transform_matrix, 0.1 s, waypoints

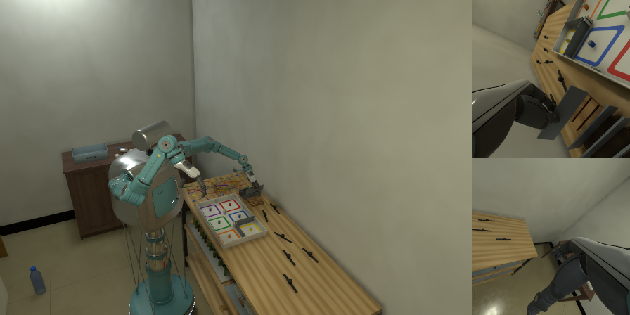R 505 -258 638, 0 0 -100, 100 0 0, 96, tips 15 -12 123, 21 106 124, 4 106 125. L 401 640 122, 20 29 -94, -82 58 0, 0, tips 14 -43 124, 21 -53 125, 1 -54 125. Base. Camera 1213 -1214 1406, -41 79 -46, 88 48 3
right matrix: -0.001 1.000 0.000 0.505 1.000 0.001 0.000 -0.258 0.000 0.000 -1.000 0.638; gripper: 0.096; thumb: 0.015 -0.012 0.123; index: 0.021 0.106 0.124; middle: 0.004 0.106 0.125
left matrix: -0.541 -0.817 0.201 0.401 -0.765 0.577 0.286 0.640 -0.349 0.001 -0.937 0.122; gripper: 0.000; thumb: 0.014 -0.043 0.124; index: 0.021 -0.053 0.125; middle: 0.001 -0.054 0.125
base: 0.000 0.000 0.000

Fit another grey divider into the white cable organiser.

right matrix: 0.000 1.000 0.000 0.505 1.000 0.000 -0.001 -0.258 -0.001 0.000 -1.000 0.639
left matrix: -0.548 -0.812 0.200 0.436 -0.764 0.583 0.276 0.583 -0.341 -0.001 -0.940 0.130; thumb: 0.022 -0.086 0.094; index: 0.018 -0.023 0.107; middle: 0.006 -0.038 0.115
